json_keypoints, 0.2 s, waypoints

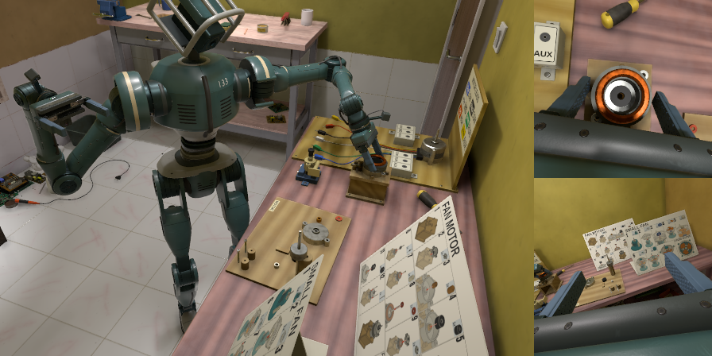R 282 -352 380, 85 53 -7, 53 -85 -2, 110. L 410 486 128, 46 31 -83, 59 -81 2, 87. Base. Camera 1212 -329 804, -73 37 -57, 44 90 3
{"right": {"points": [180.5, -415.2, 388.5, 247.7, -296.6, 381.4, 316.4, -407.0, 379.0]}, "left": {"points": [355.3, 448.9, 228.0, 441.6, 442.6, 129.1, 378.5, 529.1, 126.6]}, "base": [0.0, 0.0, 0.000]}

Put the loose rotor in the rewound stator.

{"right": {"points": [180.7, -415.3, 388.5, 247.9, -296.7, 381.3, 316.6, -407.0, 378.9]}, "left": {"points": [355.1, 449.1, 227.4, 441.5, 443.0, 128.5, 378.4, 529.4, 126.1]}, "base": [-0.2, -0.3, 0.000]}
